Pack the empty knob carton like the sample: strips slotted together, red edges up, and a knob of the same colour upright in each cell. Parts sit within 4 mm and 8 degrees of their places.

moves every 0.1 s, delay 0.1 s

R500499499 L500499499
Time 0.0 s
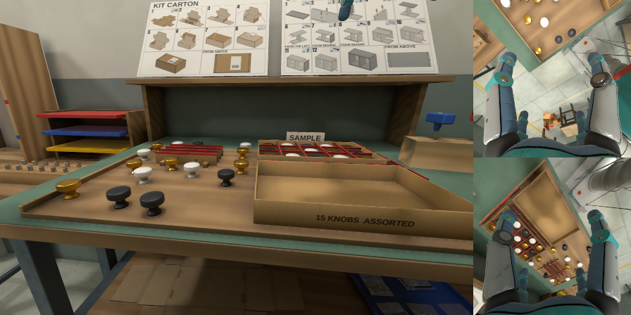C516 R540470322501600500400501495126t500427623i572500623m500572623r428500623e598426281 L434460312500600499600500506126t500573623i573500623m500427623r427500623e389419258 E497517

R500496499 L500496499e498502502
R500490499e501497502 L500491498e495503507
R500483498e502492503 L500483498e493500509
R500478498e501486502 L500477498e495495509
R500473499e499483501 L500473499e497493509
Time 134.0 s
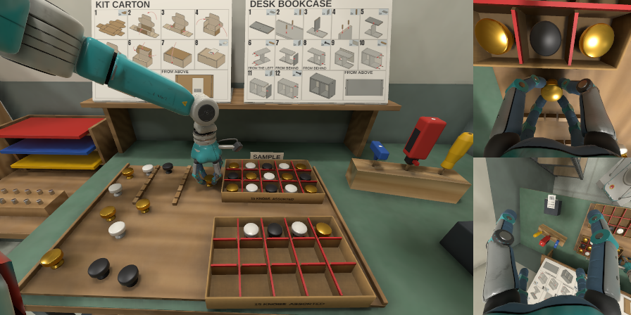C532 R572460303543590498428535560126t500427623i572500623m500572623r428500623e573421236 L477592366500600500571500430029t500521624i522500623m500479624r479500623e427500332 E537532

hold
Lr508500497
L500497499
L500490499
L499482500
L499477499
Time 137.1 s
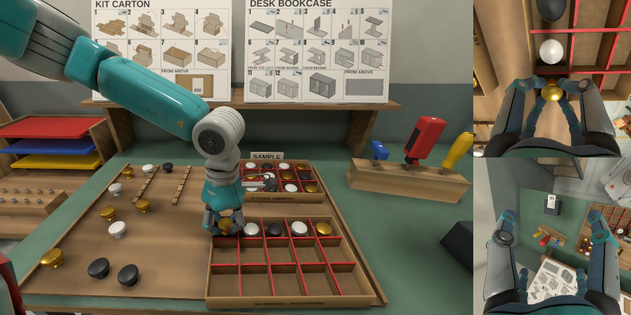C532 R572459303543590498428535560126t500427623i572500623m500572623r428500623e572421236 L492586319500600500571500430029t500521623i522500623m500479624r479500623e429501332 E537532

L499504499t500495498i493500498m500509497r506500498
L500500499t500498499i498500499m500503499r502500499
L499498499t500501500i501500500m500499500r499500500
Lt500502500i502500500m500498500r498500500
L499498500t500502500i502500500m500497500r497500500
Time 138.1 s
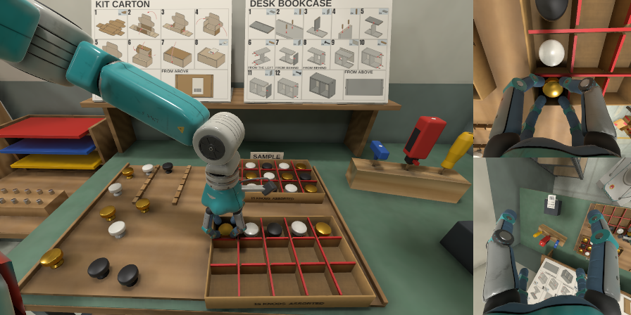C532 R572459303543590498428535560126t500427623i572500623m500572623r428500623e572421236 L492588319500600500571500430034t500524624i525500624m500476624r476500623e429502331 E537532

L495485497r501500500
L489488494i501500500r499500500
L481492489m500500499r499500500
L472495485t500501499m500500499
L463497481
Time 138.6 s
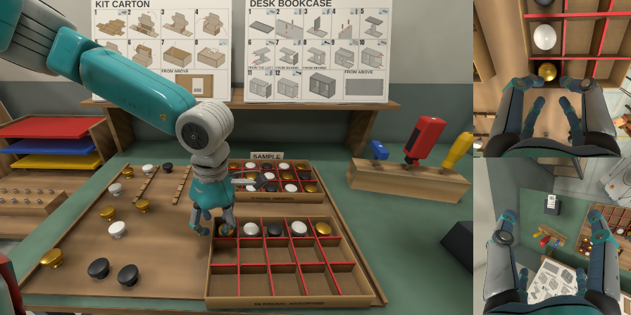C532 R572459303543590498428535560126t500427623i572500623m500572623r428500623e572421236 L486582316500600500571500430037t500525624i525500624m500474623r475500623e424499332 E537532

L457499478t500502500i502500500m500498500r498500500
L455500476t500502500
L455499476t500502500i503500499m500498500r498500500
L456499477t500502500i502500500e467489488
L459500479i501500500e471488488
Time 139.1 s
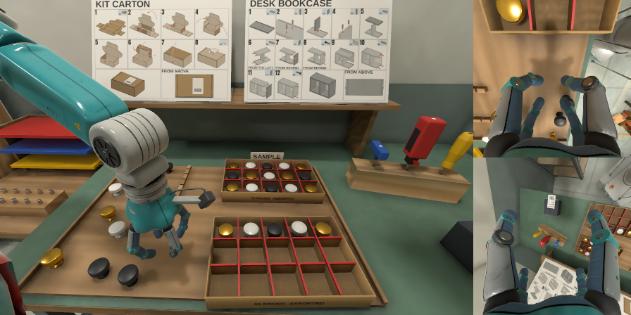C532 R572459303543590498428535560126t500427623i572500623m500572623r428500623e572421236 L462582303500600500571500430041t500527623i527500623m500472623r473500623e405495327 E537532

L466501482e476491489
L474502486e482494491
L484504492
L492506496
L496505498
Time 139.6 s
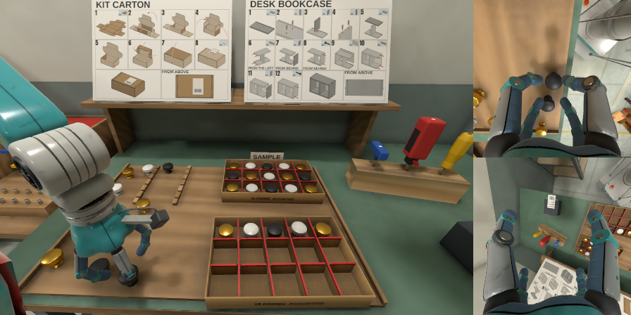C532 R572460303543590498428535560126t500427623i572500623m500572623r428500623e573421236 L448584296500600500571500430043t500528623i528500623m500472623r472500623e394491322 E537532

L499502500
L500500500
hold
hold
L500507499i499500500
L501514498t500496499i494500498m500506498r506500498
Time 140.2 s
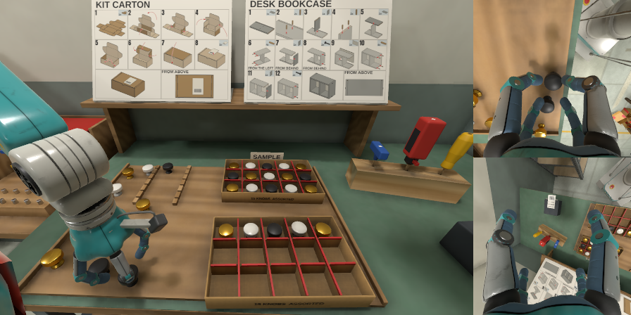C532 R572460303543590498428535560126t500427623i572500623m500572623r428500623e573421236 L448586296500600500571500430043t500528623i528500623m500472623r472500623e394492321 E537532

L501514498t500498500i498500500m500502500r502500500
L500511499t500497499i495500499m500505499r505500499
Lt500501501i501500501m500498501r498500501
L499501499t500500501m500499501r499500501
hold
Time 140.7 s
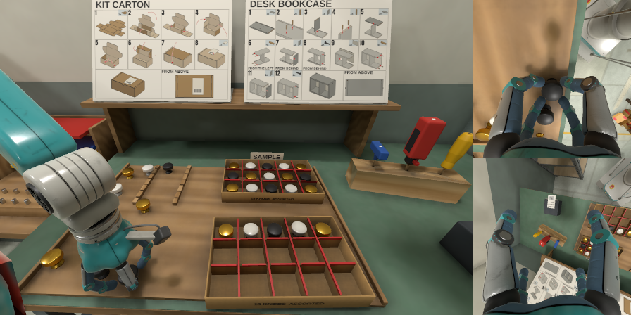C532 R572460303543590498428535560126t500427623i572500623m500572623r428500623e573421236 L448592295500600499571500430037t500526623i524500623m500476622r476500622e395497321 E537532

Lt500495500i495500500m500504500r504500500
Lt500494500m500505500r505500500
Lt500494500m500505500r505500500
L500499500t500499500i500500499m500505500r505500500
Lt500497499i497500499m500503499r503500499
Lt500493497i491500497m500507497r507500497
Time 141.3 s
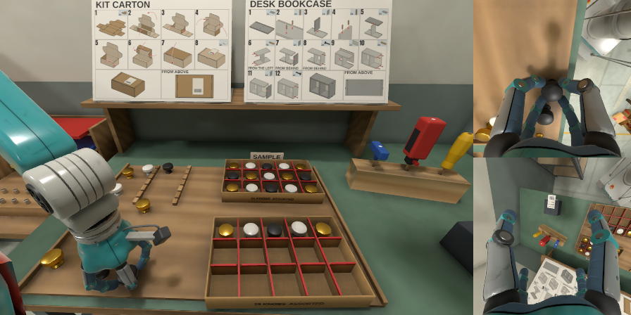C532 R572460303543590498428535560126t500427623i572500623m500572623r428500623e573421236 L448592295500600500571500430031t500522624i523500624m500478624r478500624e395497321 E537532

Lt500494497i492500497m500506497r506500497
hold
Lt500495498
Li493500498
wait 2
L500490499
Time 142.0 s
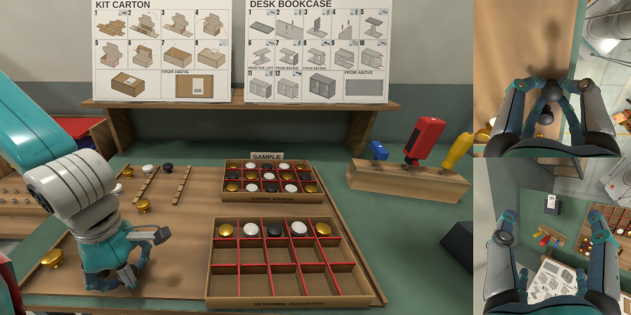C532 R572460303543590498428535560126t500427623i572500623m500572623r428500623e573421236 L448592295500600500571500430030t500522623i522500623m500479623r479500623e395497321 E537532

L499481499
L500477500
L502478500
L508482500t500494498i492500497m500507498r507500498
L515487501t500493497i491500496m501508497r508500497
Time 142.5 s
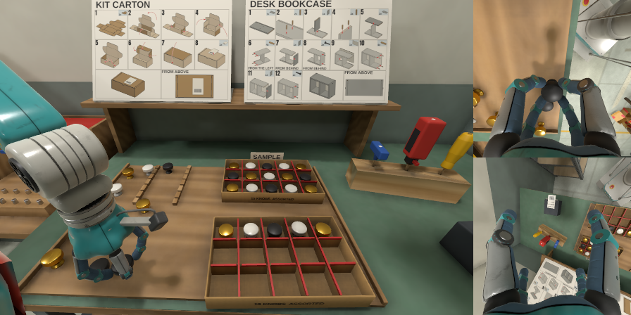C532 R572460303543590498428535560126t500427623i572500623m500572623r428500623e573421236 L449583295500600500571500430030t500522623i522500623m500479623r479500623e393492321 E537532

L524491502i490500496
L531495503m501508497
L540497504i491500497m501508497e535517513
L547497504m501508497e542518513
L551497504e545518511
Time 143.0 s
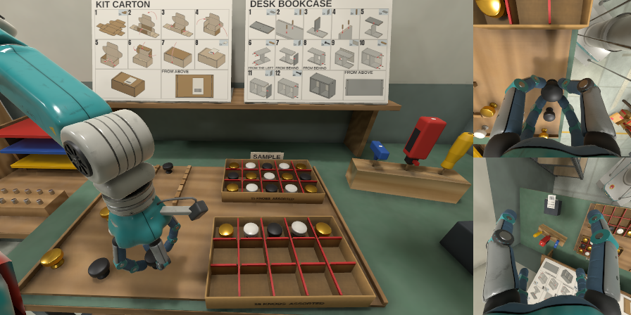C532 R572460303543590498428535560126t500427623i572500623m500572623r428500623e573421236 L463580297500600500571500430029t500521623i521500623m500479623r479500623e405496326 E537532

L552497504e546516508
L552498504e546513506
L552497505
L552497505
L551497504
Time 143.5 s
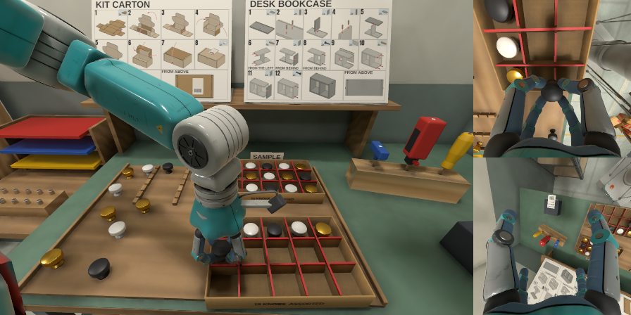C532 R572460303543590498428535560126t500427623i572500623m500572623r428500623e573421236 L494580300500600500571500430029t500521623i522500623m500479623r479500623e430504330 E537532

L551497504
L551498505
L551498505
L551497504
L550497504
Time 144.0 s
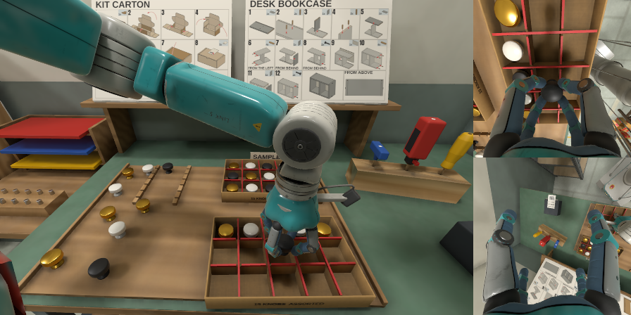C532 R572460303543590498428535560126t500427623i572500623m500572623r428500623e573421236 L523579304499600500571500430029t500521623i522500623m500479623r479500623e455507327 E537532

L548498504
L540499503t500494498m501509497
L531500502
L520502502m501509497
L510503501m501508497
